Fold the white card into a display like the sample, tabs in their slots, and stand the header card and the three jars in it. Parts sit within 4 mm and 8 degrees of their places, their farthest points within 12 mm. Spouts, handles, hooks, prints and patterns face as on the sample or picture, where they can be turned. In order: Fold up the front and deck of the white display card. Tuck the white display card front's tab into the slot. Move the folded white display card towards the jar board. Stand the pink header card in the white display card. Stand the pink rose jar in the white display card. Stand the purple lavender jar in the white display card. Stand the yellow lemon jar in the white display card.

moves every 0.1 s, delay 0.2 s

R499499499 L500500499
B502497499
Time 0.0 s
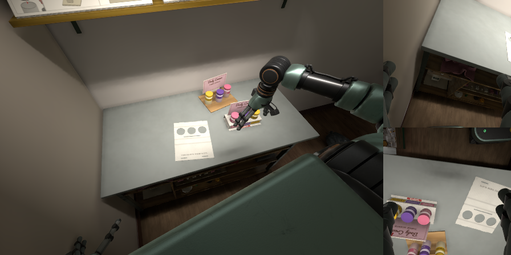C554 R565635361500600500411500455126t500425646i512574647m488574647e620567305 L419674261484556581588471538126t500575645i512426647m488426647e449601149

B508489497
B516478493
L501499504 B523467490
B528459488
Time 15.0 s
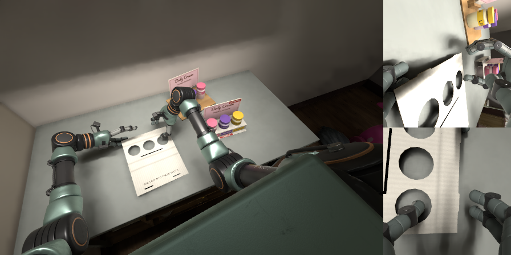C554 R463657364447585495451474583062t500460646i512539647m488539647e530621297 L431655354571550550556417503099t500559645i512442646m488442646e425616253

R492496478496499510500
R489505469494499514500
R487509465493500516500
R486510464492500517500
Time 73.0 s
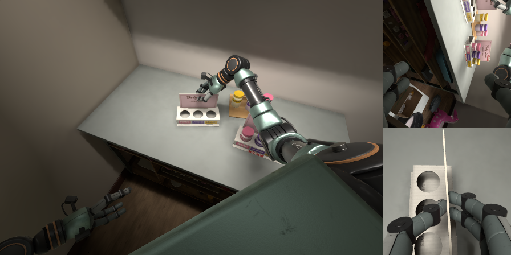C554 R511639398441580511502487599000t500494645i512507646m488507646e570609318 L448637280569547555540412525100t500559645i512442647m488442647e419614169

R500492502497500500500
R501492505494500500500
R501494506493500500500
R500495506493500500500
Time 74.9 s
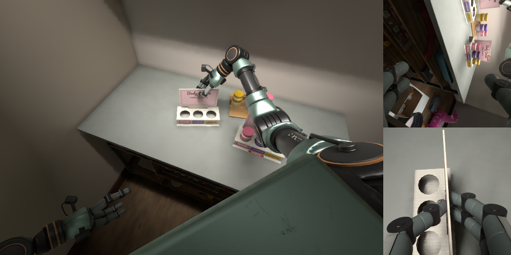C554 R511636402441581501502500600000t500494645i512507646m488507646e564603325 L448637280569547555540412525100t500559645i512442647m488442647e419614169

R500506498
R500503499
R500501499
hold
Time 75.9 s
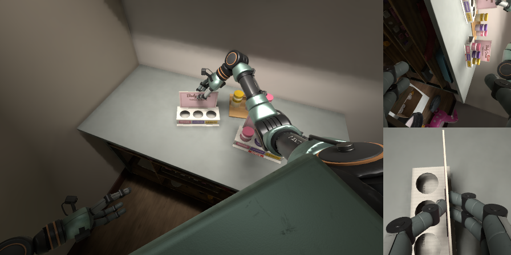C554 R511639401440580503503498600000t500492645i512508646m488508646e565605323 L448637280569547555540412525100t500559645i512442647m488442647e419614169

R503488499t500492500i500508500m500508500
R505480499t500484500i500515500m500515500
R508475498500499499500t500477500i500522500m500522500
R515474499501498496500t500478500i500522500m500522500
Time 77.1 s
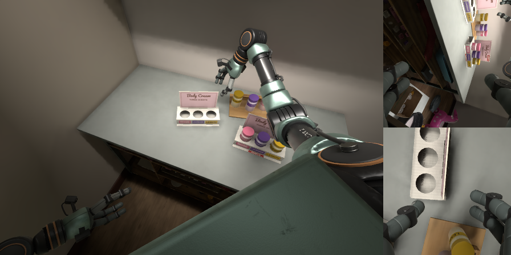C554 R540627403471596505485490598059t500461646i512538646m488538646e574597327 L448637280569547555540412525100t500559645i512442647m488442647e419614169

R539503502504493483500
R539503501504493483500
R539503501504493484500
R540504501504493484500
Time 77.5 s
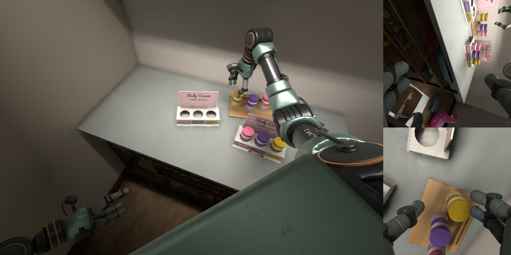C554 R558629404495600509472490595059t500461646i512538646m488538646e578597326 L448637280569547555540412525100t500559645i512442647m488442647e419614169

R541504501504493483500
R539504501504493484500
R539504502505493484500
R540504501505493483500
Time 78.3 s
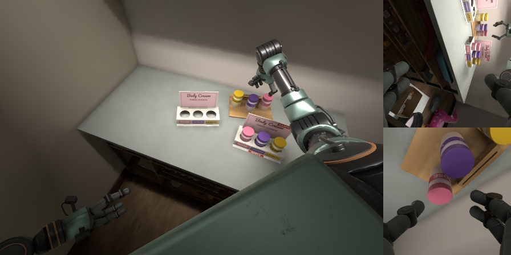C554 R593634407538589524449499586059t500461646i512538646m488538646e591598318 L448637280569547555540412525100t500559645i512442647m488442647e419614169

R506508500
R501506500
hold
hold
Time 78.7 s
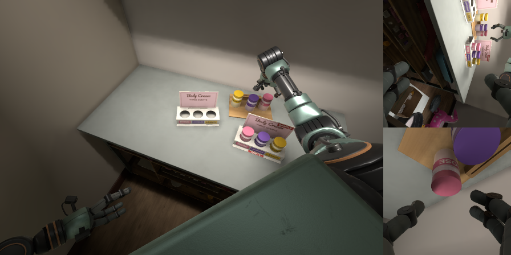C554 R598637407542587526447500585059t500461646i512538646m488538646e592599316 L448637280569547555540412525100t500559645i512442647m488442647e419614169

hold
hold
hold
R500498498
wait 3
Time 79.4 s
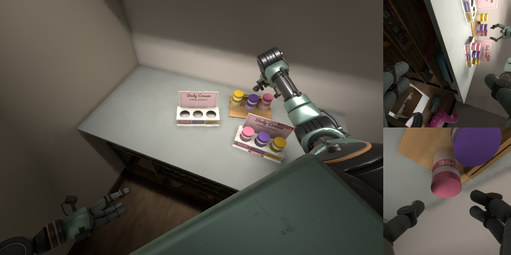C554 R598637407542587526447500585059t500461646i512538646m488538646e592599316 L448637280569547555540412525100t500559645i512442647m488442647e419614169

R500502500
R501506500500500499500
R502512500
R503518501
R504519501
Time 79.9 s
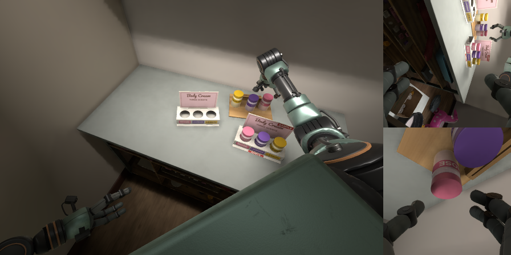C554 R598638407542587526447500585059t500461646i512538646m488538646e592599316 L448637280569547555540412525100t500559645i512442647m488442647e419614169

R503517501
R502513500
R502508499
R501503499
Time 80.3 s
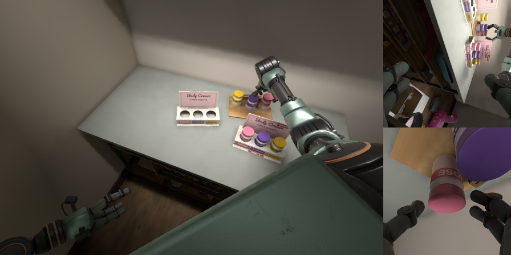C554 R599648408543587526447501585059t500461646i512538646m488538646e589602315 L448637280569547555540412525100t500559645i512442647m488442647e419614169

hold
hold
Rt500504500i500496500m500496500
Rt500505500i500495500m500495500
Rt500505500i500495500m500495500
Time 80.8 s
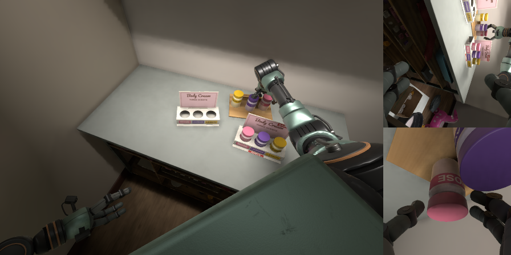C554 R600649408543587526447500585058t500462646i512537646m488537646e589602315 L448637280569547555540412525100t500559645i512442647m488442647e419614169

Rt500505500i500495500m500495500
Rt500505500i500495500m500495500
Rt500505500i500495500m500495500
Rt500501500i500495500m500500501
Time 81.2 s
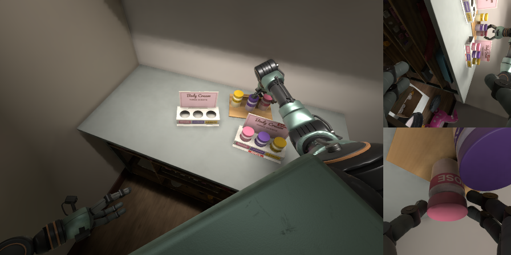C554 R600649408543587526447500585047t500468646i512531647m488531647e589602315 L448637280569547555540412525100t500559645i512442647m488442647e419614169

Rt500505499i500497500m500497500
Rt500513497i500491498m500490498
Rt500522493i500486496m500484495
Rt500523492i500483495m500483495
Rt500523492i500482495m500482495
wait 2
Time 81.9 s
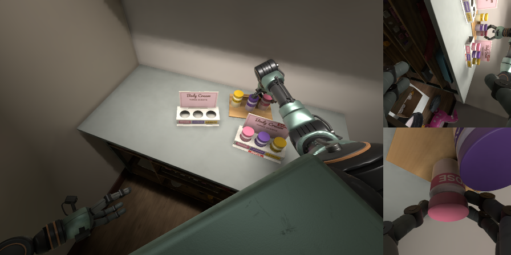C554 R600649408543587526447500585042t500471645i512529646m488530646e589602315 L448637280569547555540412525100t500559645i512442647m488442647e419614169

R500493499
R500486499
R500474499
R499463499
R499454498
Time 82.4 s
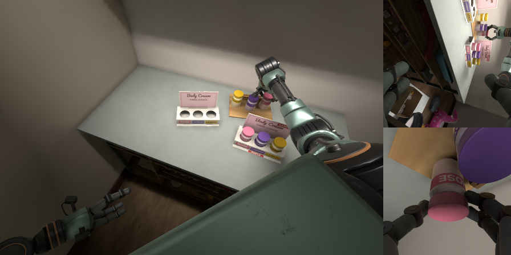C554 R600644408543587526447500585042t500471645i512529646m488530646e591601315 L448637280569547555540412525100t500559645i512442647m488442647e419614169

R497448498500499500500
R487450494500495500500
R475459488500490500500
R465476484500486500500
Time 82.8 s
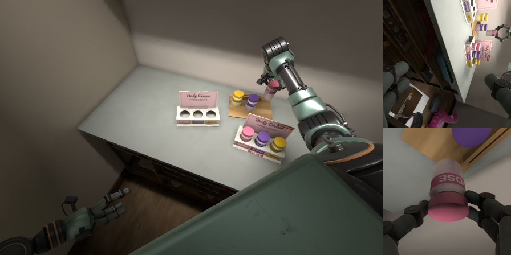C554 R597623407542587528444500583042t500471645i512529646m488530646e594594318 L448637280569547555540412525100t500559645i512442647m488442647e419614169

R458493481500483500500
R455503480500481500500
R455507481500481500500
R455509481500481500500
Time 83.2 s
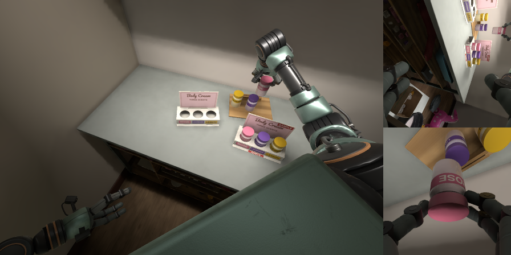C554 R582618401535586536428500569042t500471645i512529646m488530646e597595315 L448637280569547555540412525100t500559645i512442647m488442647e419614169

R455509483500482500500
R454508484499481501500
R453508486499481501500
R453508488500481500500
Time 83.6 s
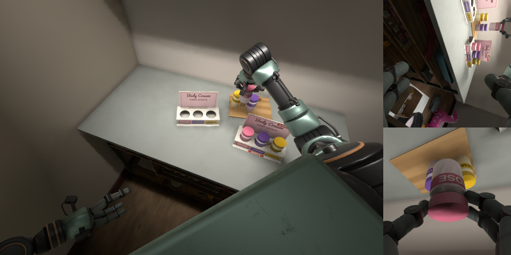C554 R562622394524586545411501546042t500471645i512529646m488530646e593603311 L448637280569547555540412525100t500559645i512442647m488442647e419614169

R455508491500482500500
R454508493500481500500
R453508494500481500500
R452509496500481500500
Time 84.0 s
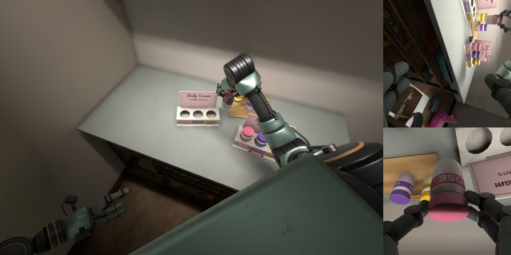C554 R539627390508587549401501515042t500471645i512529646m488530646e575617306 L448637281569547555540412525100t500559645i512442647m488442647e419614170

R453509498500482501500
R452508499500481501500
R452508500501481500500
R454508501501482500500
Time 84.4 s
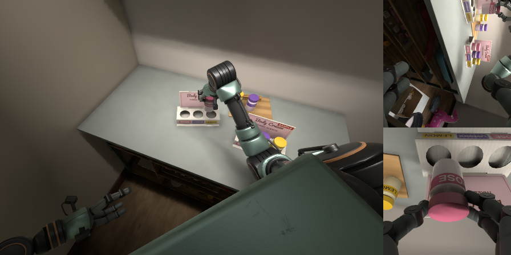C554 R517631389493587549401500486042t500471645i512529646m488530646e556622302 L448637280569547555540412525100t500559645i512442647m488442647e419614169

R455507501500482500500
R460508500500484500500
R470509500500488501500
R484510499500493501500
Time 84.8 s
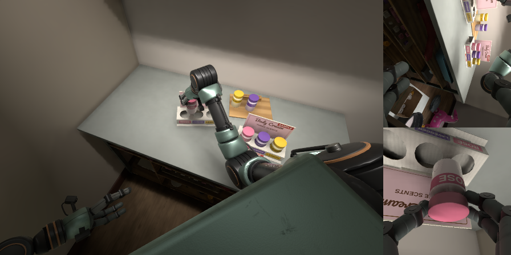C554 R497635390481587546408501461042t500471645i512529646m488530646e541622300 L448637280569547555540412525100t500559645i512442647m488442647e419614169

R496509499
R501506499
hold
hold
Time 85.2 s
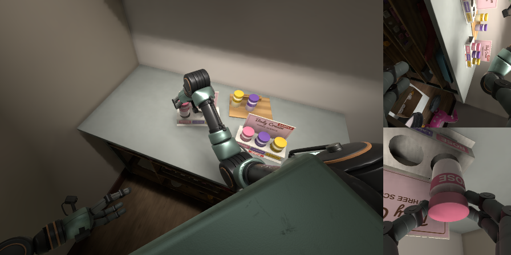C554 R493639390478587545411500455042t500471645i512529646m488530646e538622299 L448637280569547555540412525100t500559645i512442647m488442647e419614169

hold
hold
hold
R502499500
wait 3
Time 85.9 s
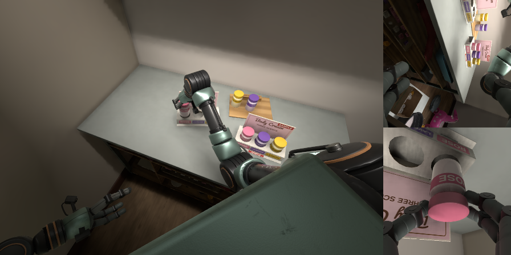C554 R493640390478587545410500455042t500471645i512529646m488530646e539622299 L448637280569547555540412525100t500559645i512442647m488442647e419614169

R501501500
R502503501499500500500
R502506500
R502507500
R501510499
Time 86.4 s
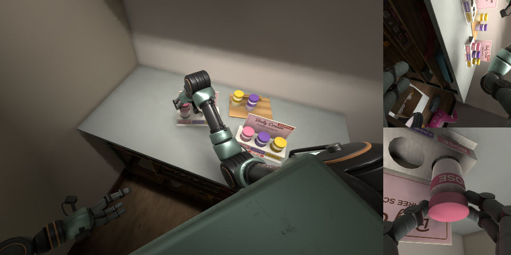C554 R493642390478587544410500455042t500471645i512529646m488530646e539622299 L448637280569547555540412525100t500559645i512442647m488442647e419614169

R501513499
R501515499
R501514499
R501511499
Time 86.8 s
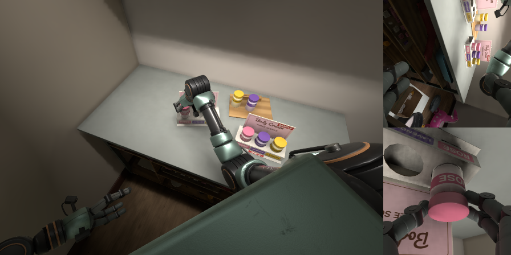C554 R494647390478587544410500455042t500471645i512529646m488530646e540623298 L448637280569547555540412525100t500559645i512442647m488442647e419614169

R500506499
hold
R501500499
hold
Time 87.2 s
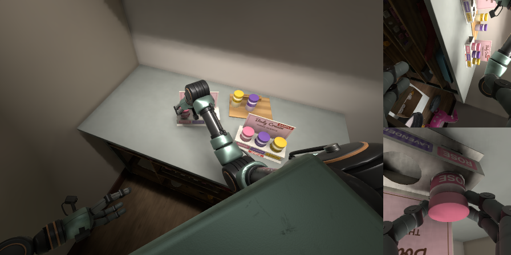C554 R493651390478587544410500456042t500471645i512529646m488530646e541624297 L448637280569547555540412525100t500559645i512442647m488442647e419614170

hold
R501501500t500511497i500491498m500490498
Rt500499500i500499500m500499500
Rt500499500i500501500m500501500
Rt500498500i500503500m500503500
Rt500497500i500504500m500504500
R501500499t500495500i500505500m500505500
R501495498t500495500i500505500m500503500
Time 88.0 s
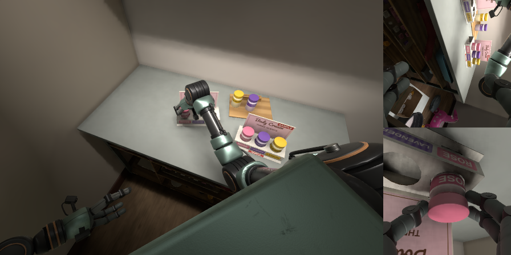C554 R494651390478587544410500455047t500468645i512532646m488532647e541624297 L448637281569547555540412525100t500559645i512442647m488442647e419614170

R501488497t500497500i500503500
R503479496i500501500
R505474495499502500500
R513479493497507502500
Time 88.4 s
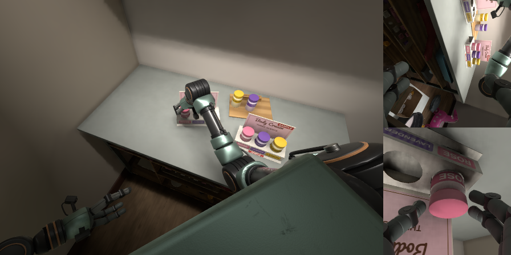C554 R494648389478587544410500455055t500463645i512536646m488536647e541624297 L448637280569547555540412525100t500559645i512442647m488442647e419614170

R520488491495512505500
R524495490493514506500
R525497490492515507500
R525497490492516507500
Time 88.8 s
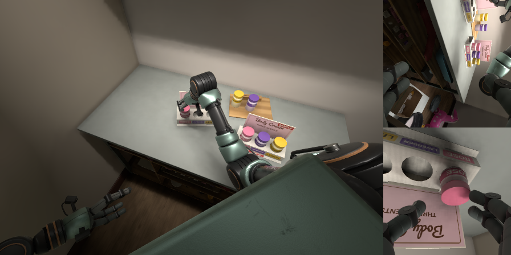C554 R500641386479588542406494467056t500463645i512536646m488536647e544624298 L448637280569547555540412525100t500559645i512442647m488442647e419614170

R525497490492516506500
R525497492493515506500
R524498493493515506500
R524498494493515506500
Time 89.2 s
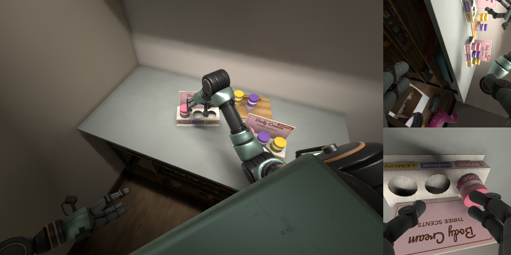C554 R512640382480591536402480495056t500463645i512536646m488536647e560623300 L448637280569547555540412525100t500559645i512442647m488442647e419614170

R525497496493515506500
R525497498492515506500
R524497500492515506500
R524497501493516506500
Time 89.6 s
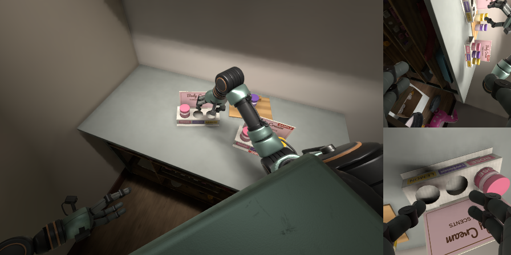C554 R523639380479593530406472520056t500463645i512536646m488536647e575618303 L448637281569547555540412525100t500559645i512442647m488442647e419614170

R524497503493516507500
R523497505493515507500
R524497507493515506500
R523497508493515506500
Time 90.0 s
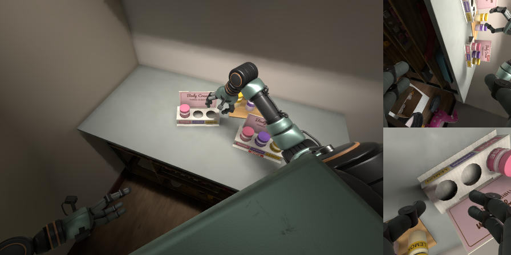C554 R532638381477594526415468542056t500463645i512536646m488536647e586613305 L448637281569547555540412525100t500559645i512442647m488442647e419614170

R523497509493515506500
R523497510493515506500
R524497511493515506500
R524497511493515506500
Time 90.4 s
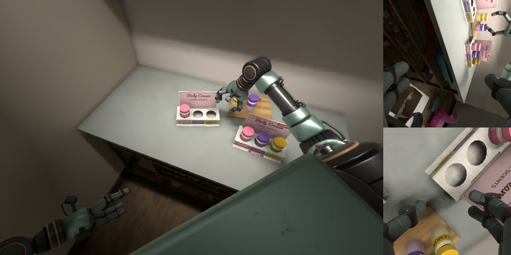C554 R542638385474594521430466563056t500463645i512536646m488536647e596604307 L448637281569547555540412525100t500559645i512442647m488442647e419614170

R524497511493515506500
R523497510493515506500
R523496510493515506500
R523496511493515506500
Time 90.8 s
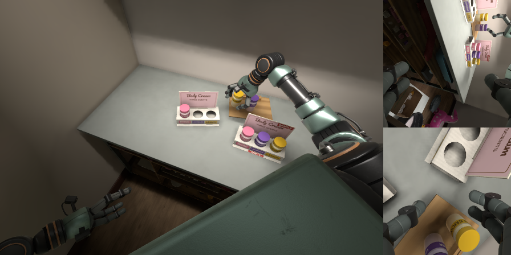C554 R553637391469594516453470583056t500463645i512536646m488536647e603595309 L448637281569547555540412525100t500559645i512442647m488442647e419614170

R523497510494515506500
R523498510494515506500
R523497510493515506500
R523496510493515506500
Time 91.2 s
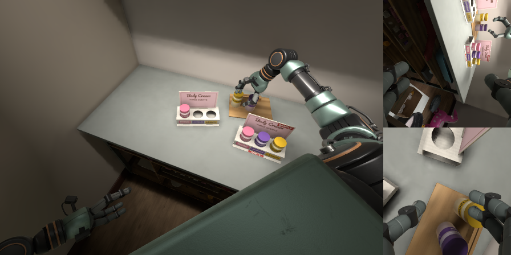C554 R563636396463592515476476594056t500463645i512536646m488536647e605590311 L448637281569547555540412525100t500559645i512442647m488442647e419614170

R523497510493515506500
R524497510493516506500
R523497510493516506500
R523497510493515505500
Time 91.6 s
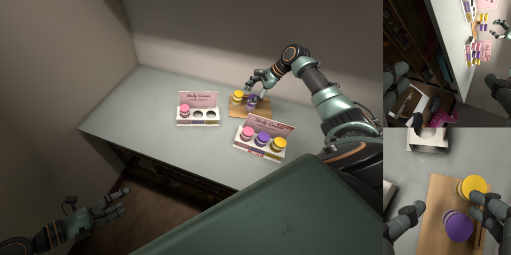C554 R574635401458590513501486599056t500463645i512536646m488536647e605588314 L448637280569547555540412525100t500559645i512442647m488442647e419614169

R521497510493514505500
R518498508494513505500
R515500506496510504500
R508504503498506502500
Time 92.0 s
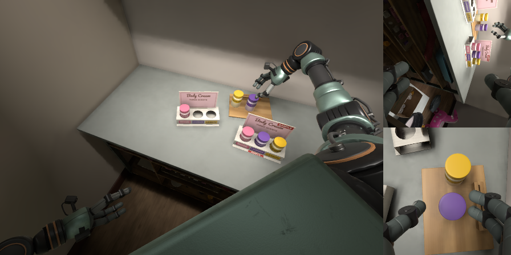C554 R582634405454588514521496598056t500463645i512536646m488536647e602586318 L448637280569547555540412525100t500559645i512442647m488442647e419614169

R501507501
R498505499
R499501499
hold
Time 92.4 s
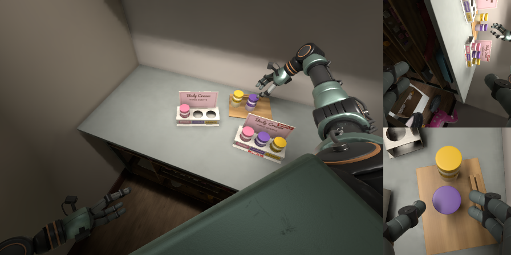C554 R585637407452587514529500596056t500463645i512536646m488536647e599586320 L448637280569547555540412525100t500559645i512442647m488442647e419614169

hold
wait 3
R499498498
hold
hold
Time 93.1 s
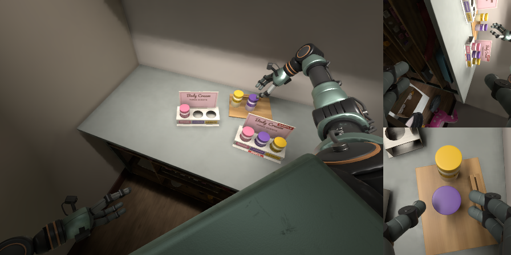C554 R585637407452587514529500596056t500463645i512536646m488536647e599586320 L448637280569547555540412525100t500559645i512442647m488442647e419614169

hold
R499502499t500498500i500502500m500502500
R498506499
R497512499m500502500
R496517500
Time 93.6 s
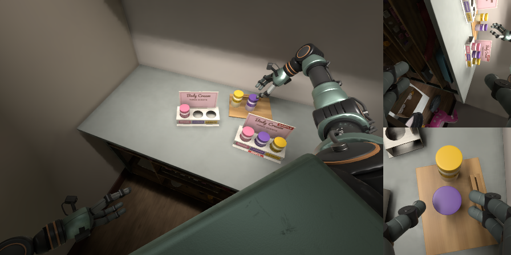C554 R585637407452587514529500596056t500463645i512536646m488536647e599586320 L448637280569547555540412525100t500559645i512442647m488442647e419614169

R496519500
R496517500
R497513500
R498507499
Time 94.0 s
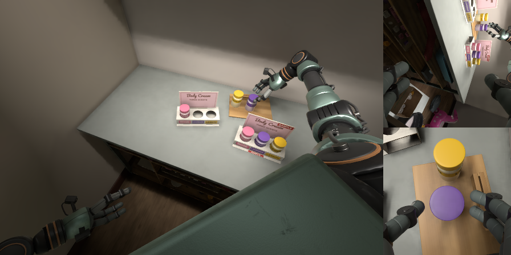C554 R583646407452587514529500596059t500462645i512538646m488537647e595589321 L448637280569547555540412525100t500559645i512442647m488442647e419614169

R499503498
hold
hold
hold
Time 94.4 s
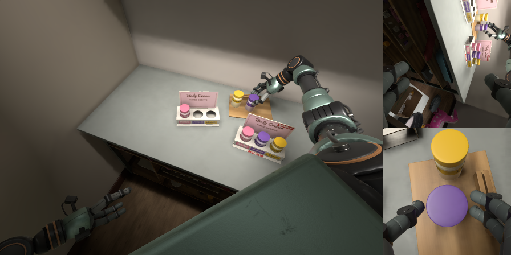C554 R582649407452587514529500596059t500462645i512538646m488537647e594590321 L448637280569547555540412525100t500559645i512442647m488442647e419614169

Rt500505500i500495500m500495500
hold
Rt500505500i500495500m500495500
Rt500505500i500495500m500495500
Rt500505500i500495500m500495500
Rt500499500i500495500m500495500
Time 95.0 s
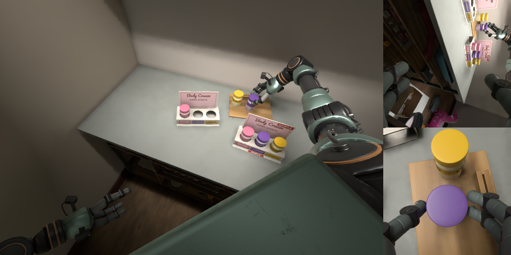C554 R582649407452587514529500596050t500466645i512533646m488533647e595590321 L448637280569547555540412525100t500559645i512442647m488442647e419614169

Rt500501500i500500501m500499500
Rt500509498i500495499m500495499
Rt500519495i500489497m500489497
Rt500523493i500483496m500484496
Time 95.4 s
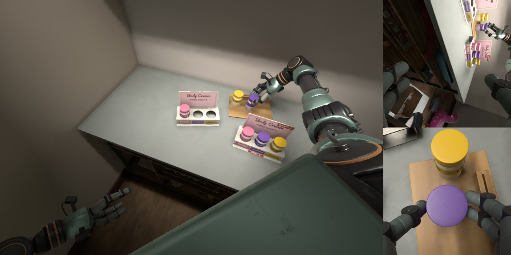C554 R582649407452587514529500596046t500467645i512531647m488530647e595590321 L448637280569547555540412525100t500559645i512442647m488442647e419614169

Ri500483495
Rt500522493i500482495m500483495
hold
hold
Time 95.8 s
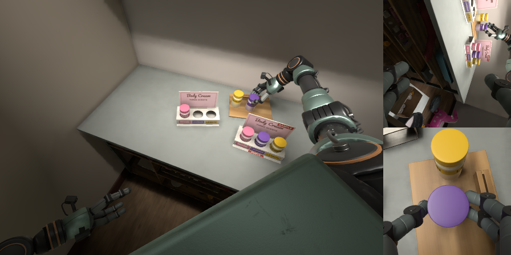C554 R582649407452587514529500596042t500470645i512530646m488529646e594590321 L448637280569547555540412525100t500559645i512442647m488442647e419614169

R499493499
R499487499
R500477499
R500466498
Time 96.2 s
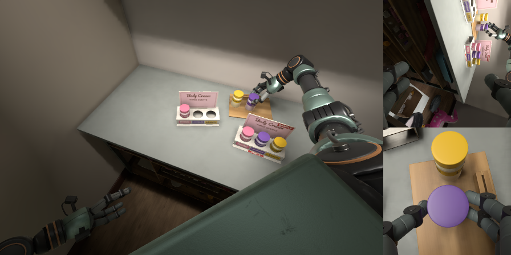C554 R582647407452587514529500596042t500470645i512530646m488529646e595589321 L448637280569547555540412525100t500559645i512442647m488442647e419614169

R498456497500501500500
R494453495500502500500
R484461489500506500500
R472473482500510500500
